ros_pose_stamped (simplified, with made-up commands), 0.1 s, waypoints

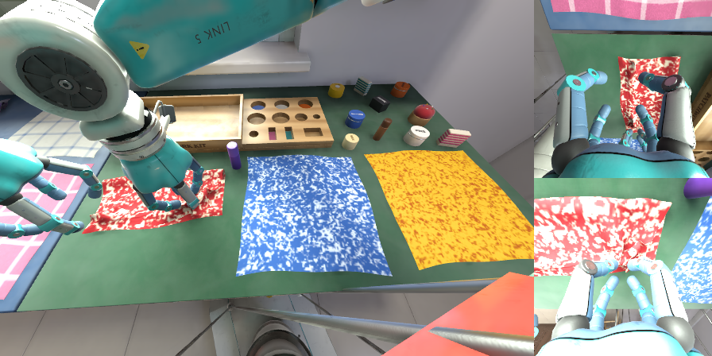R 341 51 827, -1 -2 -100, -88 -47 1, 23, tips 0 -18 123, 18 0 123, 0 18 123, -18 0 123. L 360 209 860, 0 1 -100, 89 45 0, 60, tips 0 36 123, 37 0 123, 0 -37 123, -37 0 123. Base. Head -22 55. Camera 143 -27 1103, 53 -21 -82, -37 -93 0
right_pose: {position: {x: 0.3410, y: 0.0505, z: 0.8267}, orientation: {x: 0.856, y: -0.516, z: 0.001, w: 0.009}}
right_gripper: {position: 0.0226}
right_thumb: {thumb_x: 0.0000, thumb_y: -0.0184, thumb_z: 0.1235}
right_index: {index_x: 0.0177, index_y: 0.0000, index_z: 0.1231}
right_middle: {middle_x: 0.0000, middle_y: 0.0176, middle_z: 0.1230}
right_ring: {ring_x: -0.0175, ring_y: 0.0000, ring_z: 0.1229}
left_pose: {position: {x: 0.3604, y: 0.2086, z: 0.8601}, orientation: {x: -0.525, y: -0.851, z: -0.002, w: 0.002}}
left_gripper: {position: 0.0598}
left_thumb: {thumb_x: 0.0000, thumb_y: 0.0365, thumb_z: 0.1231}
left_index: {index_x: 0.0367, index_y: 0.0000, index_z: 0.1230}
left_middle: {middle_x: 0.0000, middle_y: -0.0367, middle_z: 0.1233}
left_ring: {ring_x: -0.0367, ring_y: 0.0000, ring_z: 0.1228}
base: {forward: 0.0000, left: 0.0000, turn_left: 0.000}
head: {pan: -0.384, tilt: 0.961}

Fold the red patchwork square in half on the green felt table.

right_pose: {position: {x: 0.3412, y: 0.0502, z: 0.8263}, orientation: {x: 0.855, y: -0.519, z: -0.001, w: 0.009}}
right_gripper: {position: 0.0221}
right_thumb: {thumb_x: 0.0000, thumb_y: -0.0180, thumb_z: 0.1227}
right_index: {index_x: 0.0183, index_y: 0.0000, index_z: 0.1228}
right_middle: {middle_x: 0.0000, middle_y: 0.0176, middle_z: 0.1233}
right_ring: {ring_x: -0.0181, ring_y: 0.0000, ring_z: 0.1229}
left_pose: {position: {x: 0.3605, y: 0.2082, z: 0.8595}, orientation: {x: -0.525, y: -0.851, z: -0.001, w: 0.007}}
left_gripper: {position: 0.0607}
left_thumb: {thumb_x: 0.0000, thumb_y: 0.0363, thumb_z: 0.1231}
left_index: {index_x: 0.0373, index_y: 0.0000, index_z: 0.1231}
left_middle: {middle_x: 0.0000, middle_y: -0.0377, middle_z: 0.1235}
left_ring: {ring_x: -0.0376, ring_y: 0.0000, ring_z: 0.1228}
head: {pan: -0.385, tilt: 0.958}
